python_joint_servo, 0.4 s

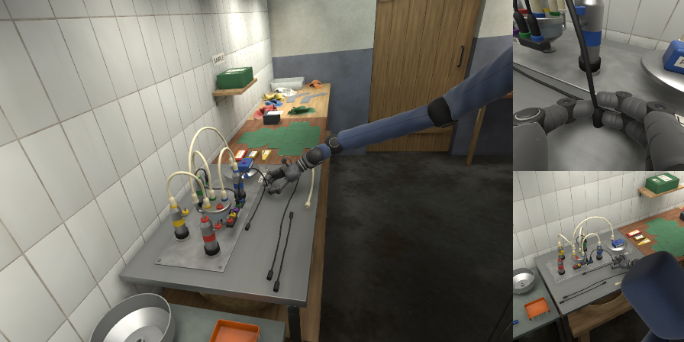R joints -10 51 6 79 -18 -1 136, 758 -802 27, 89 -3 -46, -1 -100 3, 4, tips 0 -17 159, 15 5 160, -15 15 160. Torso joints 937. Base. Camera 883 288 701, -8 -88 -47, -98 15 -12
arm.servo_j([-0.180, 0.884, 0.106, 1.381, -0.308, -0.026, 2.382])
arm.gripper.move(0.004)
arm.move_thumb(0.000, -0.017, 0.159)
arm.move_index(0.015, 0.005, 0.160)
arm.move_middle(-0.015, 0.015, 0.160)
torso.move(0.937)
base.move(0.000, 0.000, 0.000)

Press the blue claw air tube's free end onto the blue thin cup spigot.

arm.servo_j([-0.178, 0.883, 0.104, 1.380, -0.308, -0.027, 2.382])
arm.gripper.move(0.000)
arm.move_thumb(0.000, -0.006, 0.153)
arm.move_index(0.015, -0.004, 0.155)
arm.move_middle(-0.015, 0.004, 0.155)
